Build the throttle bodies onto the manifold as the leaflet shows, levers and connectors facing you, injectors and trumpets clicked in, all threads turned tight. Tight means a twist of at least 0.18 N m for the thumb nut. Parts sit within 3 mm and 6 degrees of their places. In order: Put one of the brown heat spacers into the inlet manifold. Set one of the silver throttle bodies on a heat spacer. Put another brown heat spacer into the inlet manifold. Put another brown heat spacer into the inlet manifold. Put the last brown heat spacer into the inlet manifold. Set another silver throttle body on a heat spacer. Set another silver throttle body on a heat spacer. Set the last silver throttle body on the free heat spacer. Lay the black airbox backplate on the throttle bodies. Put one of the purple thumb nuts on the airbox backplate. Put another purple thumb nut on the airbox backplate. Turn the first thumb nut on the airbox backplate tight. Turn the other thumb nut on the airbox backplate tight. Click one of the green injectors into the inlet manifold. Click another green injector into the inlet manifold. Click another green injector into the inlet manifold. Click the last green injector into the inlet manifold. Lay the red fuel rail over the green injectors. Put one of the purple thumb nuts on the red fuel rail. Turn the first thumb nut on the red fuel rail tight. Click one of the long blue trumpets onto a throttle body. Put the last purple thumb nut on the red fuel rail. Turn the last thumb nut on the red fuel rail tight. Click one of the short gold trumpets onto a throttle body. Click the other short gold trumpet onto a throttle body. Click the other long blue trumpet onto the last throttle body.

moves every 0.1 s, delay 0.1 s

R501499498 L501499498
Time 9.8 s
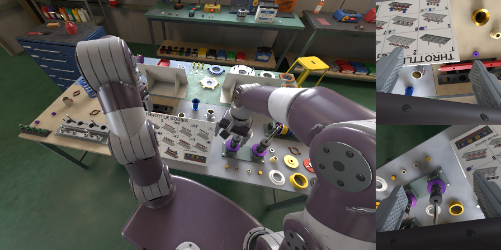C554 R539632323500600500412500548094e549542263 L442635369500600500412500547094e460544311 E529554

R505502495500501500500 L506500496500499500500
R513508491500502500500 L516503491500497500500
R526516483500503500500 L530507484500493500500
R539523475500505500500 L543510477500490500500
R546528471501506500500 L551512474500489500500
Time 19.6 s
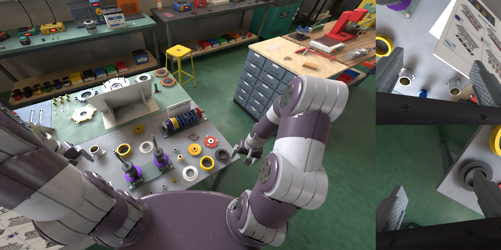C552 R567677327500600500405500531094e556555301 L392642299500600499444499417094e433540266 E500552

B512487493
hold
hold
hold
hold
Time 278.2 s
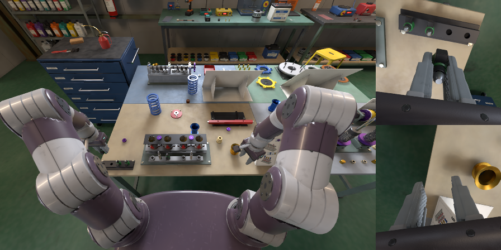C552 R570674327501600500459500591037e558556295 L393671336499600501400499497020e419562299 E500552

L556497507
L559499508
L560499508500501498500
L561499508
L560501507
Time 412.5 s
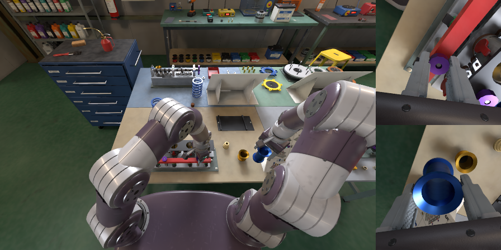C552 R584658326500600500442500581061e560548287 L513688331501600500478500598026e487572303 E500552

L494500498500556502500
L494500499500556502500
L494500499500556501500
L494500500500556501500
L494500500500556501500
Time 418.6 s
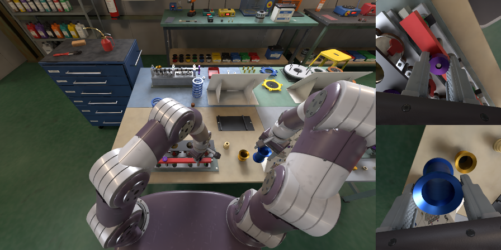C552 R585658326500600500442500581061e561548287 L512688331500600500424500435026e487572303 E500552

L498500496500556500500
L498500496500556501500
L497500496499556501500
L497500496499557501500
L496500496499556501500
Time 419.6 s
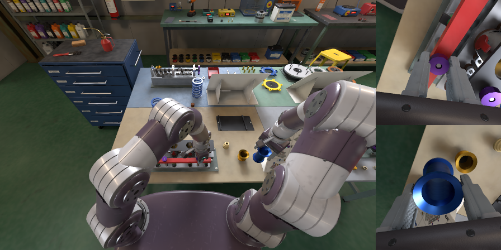C552 R584658326500600500442500581061e560548287 L513688331502600500478500597026e487572303 E500552

L494500498500556502500
L494500499500556501500
L494500499500556501500
L494500500500556501500
L495500500501557501500
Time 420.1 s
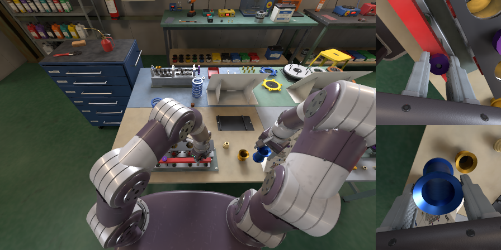C552 R584658327500600500442500581061e560548287 L512689331501600500572500570026e487572303 E500552

L495500501501556501500
L495500501501556501500
L496499501501557501500
L496499501500553500500
L497499501500533500500
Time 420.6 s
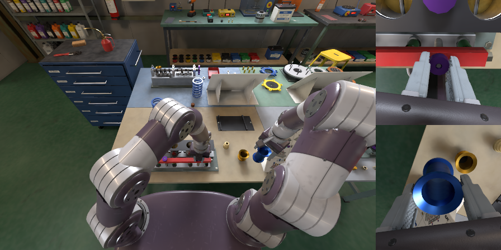C552 R585657327500600500442500581061e560548287 L512689331501600500597499474026e487572303 E500552

hold
L497499501501502500500
hold
hold
L498499501500499501511
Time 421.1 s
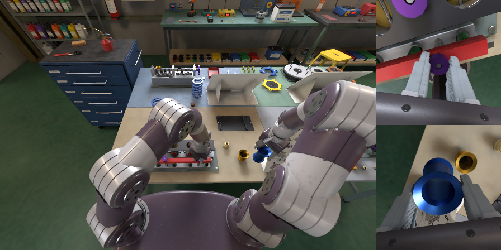C552 R585657327500600500442500581061e561548287 L512689331501600500590499455026e487572303 E500552

hold
L498499501501499500500
hold
L499499499500496500500
L499499499500478500500
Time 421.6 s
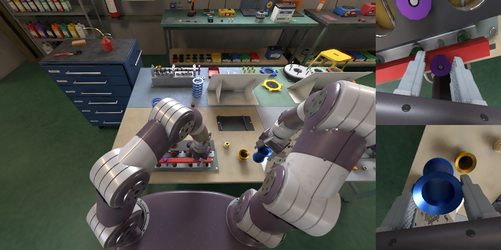C552 R585657327500600500442500581061e561549287 L512689331500600500590500457037e488572303 E500552

L499499499500458500500
L499500499501447500500
L499499499501445500500
L499499499500445500500
L500499499500445500500
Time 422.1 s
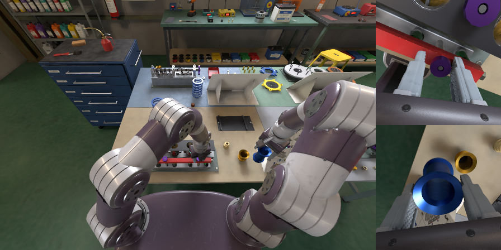C552 R585657327500600500442500581061e561549287 L512689331500600500594500535037e487572303 E500552

L500500499500445500500
L499499499500445500500
L499499499500445500500
L499499499500445500500
L499499499500445500500
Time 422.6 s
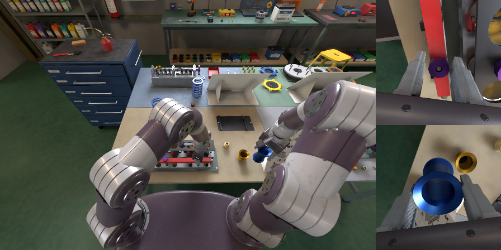C552 R585657327500600500442500581061e561548287 L512689331500600500520500598037e487572303 E500552

L499499499500445500500
L499499499500446500500
L499500499500445500500
L499500499500445500500
L499499499501445500500
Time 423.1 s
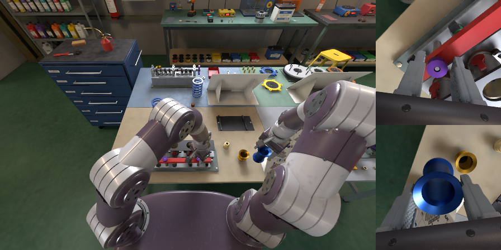C552 R585657327500600500442500581061e561548287 L512689331500600500428500569037e487572303 E500552

L499499499501446500500
L499499499500446500500
L499499499500445499500
L499499499500445499500
L499499499500445500500
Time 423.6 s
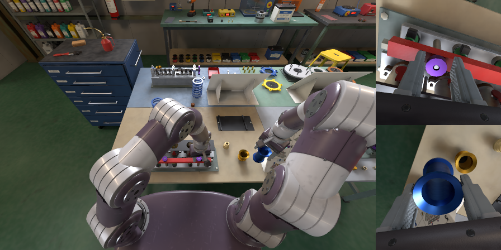C552 R585657327500600500442500581061e561549287 L512689331500600500403500476037e487572303 E500552

L499499499500445500500
L499499499500445500500
L499499499501445500500
L500499499501445500500
L500500499500449500463
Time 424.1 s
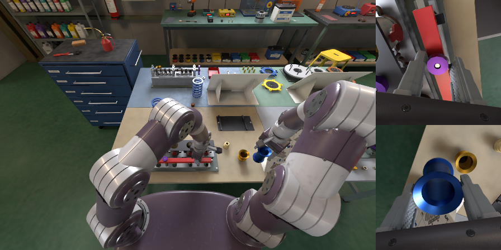C552 R585657327500600500442500581061e561548287 L512689331500600500468500405037e487572303 E500552

L499500499500468500500
L498500499500488500500
hold
hold
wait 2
L498500499500522500500
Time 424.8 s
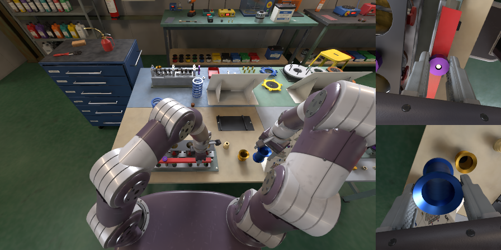C552 R585658327500600500442500581061e561548287 L512689331500600500507500400027e487572303 E500552

L498500499500543500500
L498500498500552500500
L498500498500554500500
L498500498500554500500
L498500498500554500500
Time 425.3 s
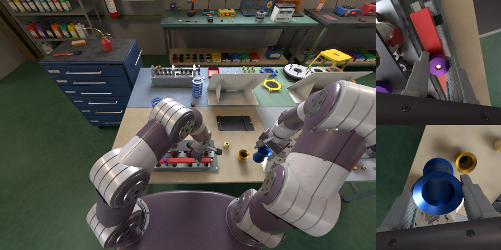C552 R585658326500600500442500581061e561548287 L512689331500600500443500418027e487572303 E500552

L498500497500554500500
L498500497500555500500
L497500497499555500500
L497500497499554500500
L497500497500554501500
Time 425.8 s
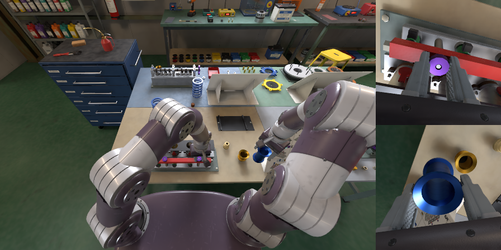C552 R585658326500600500442500581061e561548287 L512689331500600500401500511027e487572303 E500552

L496500497500554501500
L496500497499554501500
L496500497499554501500
L495500497500555501500
L495500498500555501500
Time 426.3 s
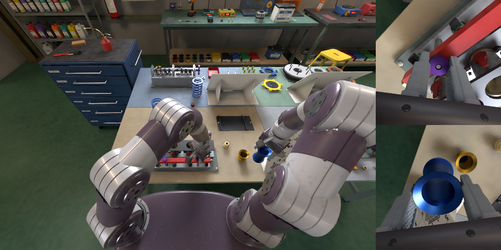C552 R585658326500600500442500581061e560548287 L512689331501600500444500583026e487572303 E500552

L496500498500555501500
L498500499500554501500
L500500499500555501500
L500500498500555500500
L499500497500555500500
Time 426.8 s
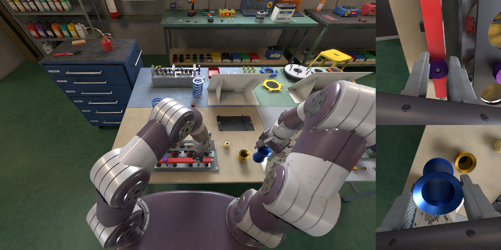C552 R585657326500600500442500581061e561548287 L512689331500600500537500593028e488572303 E500552

L498499497500552500500
L498499497500534500500
L497500497500514500500
hold
hold
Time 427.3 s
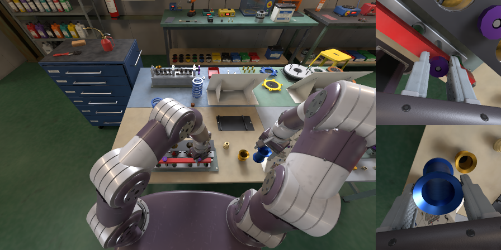C552 R585658326500600500442500581061e561548287 L512689331501600501587499549027e487572303 E500552

L497500497499501501511
hold
hold
L500499500
hold
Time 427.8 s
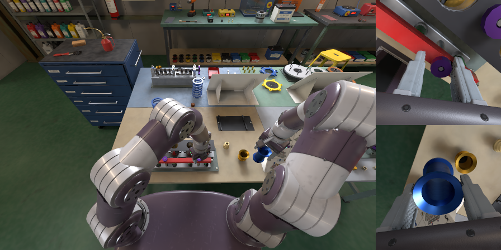C552 R585657327500600500442500581061e561548287 L512689331500600500587500549038e488572303 E500552

hold
hold
hold
R491498502500496500500 L499485499
R481498507500492500500 L497471499500498499500
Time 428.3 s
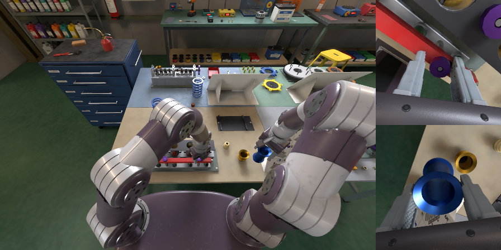C552 R584657327500600500440500580061e560548287 L512687331499600500587501548038e487571302 E500552

R466498513500486500500 L485467498501490499500
R454497517500480500500 L469473497500479500500
R447497519501477500500 L453484497500468500500
R446497521501477501500 L442493496500459500500
R446497521500476502500 L438498494499456501500
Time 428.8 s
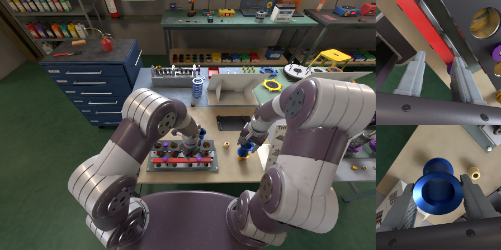C552 R564657335501600500419501559061e553548290 L498676330501600501565499576038e477561298 E500552

R447497521500476501500 L438499494499456501500
R446498521501476501500 L436500495500455501500
R446498521501476501500 L435500494500454501500
R446497520500476501500 L436499494500455501500
R449499519500477501500 L438499494499455502500
